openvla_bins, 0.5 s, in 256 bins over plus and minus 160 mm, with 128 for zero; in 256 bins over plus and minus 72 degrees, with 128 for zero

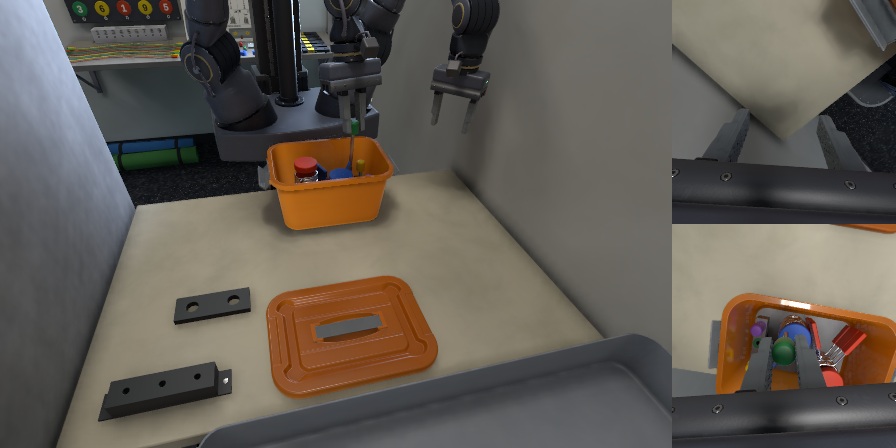R 36 -202 724, 8 87 48, -89 28 -35, 20. L 269 -238 835, -1 77 64, -82 -38 44, 65. Base. Camera 557, 1 -77 -64

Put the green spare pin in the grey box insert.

153 145 200 128 128 128 0 128 128 128 128 128 128 151 128 128 128
